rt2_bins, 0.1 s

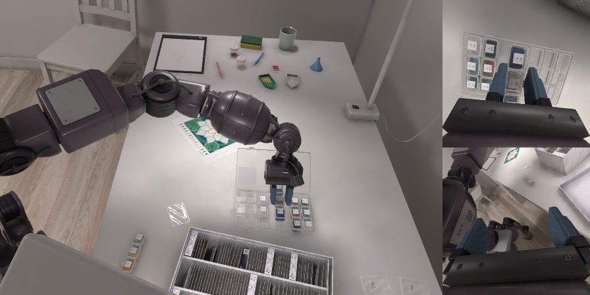R 614 -87 301, -30 90 -32, 90 17 -39, 94. L 644 746 84, 32 -32 -89, -71 -71 0, 30. Camera 979 143 929, -49 51 -70, 69 72 5

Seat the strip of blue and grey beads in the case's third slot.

0 128 128 128 128 128 128 0 133 132 127 128 128 126 255
